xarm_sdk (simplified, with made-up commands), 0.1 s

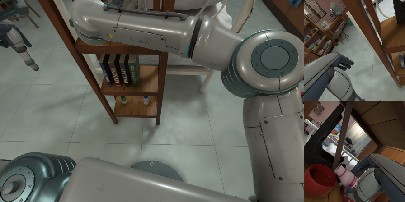R 582 217 891, 57 -5 -82, 82 -6 57, 31, tips 17 22 122, 24 69 122, 10 67 127, -8 28 65, -17 31 57. L 352 450 880, 0 0 -100, -65 -76 0, 93, tips 15 10 122, 21 -103 119, 4 -105 123, -13 -106 119, -28 -102 98. Camera 116 16 1162, 50 12 -86, 24 -97 0
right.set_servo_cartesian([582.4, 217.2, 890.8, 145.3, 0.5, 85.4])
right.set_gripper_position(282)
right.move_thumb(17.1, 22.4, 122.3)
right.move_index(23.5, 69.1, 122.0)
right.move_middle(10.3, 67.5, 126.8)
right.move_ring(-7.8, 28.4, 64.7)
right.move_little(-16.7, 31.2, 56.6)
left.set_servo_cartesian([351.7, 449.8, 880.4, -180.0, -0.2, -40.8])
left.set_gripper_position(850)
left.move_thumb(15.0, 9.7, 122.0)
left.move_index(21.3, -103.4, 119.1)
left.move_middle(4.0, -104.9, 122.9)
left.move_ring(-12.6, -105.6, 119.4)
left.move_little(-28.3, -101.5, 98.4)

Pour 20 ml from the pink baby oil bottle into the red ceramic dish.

right.set_servo_cartesian([582.4, 217.1, 891.0, 145.3, 0.5, 85.4])
right.set_gripper_position(149)
right.move_thumb(16.9, 46.6, 115.1)
right.move_index(23.1, 67.0, 121.6)
right.move_middle(5.7, 43.1, 117.2)
right.move_ring(-7.9, 28.5, 63.2)
right.move_little(-16.2, 31.2, 57.3)
left.set_servo_cartesian([351.5, 449.8, 880.5, -180.0, -0.2, -40.8])
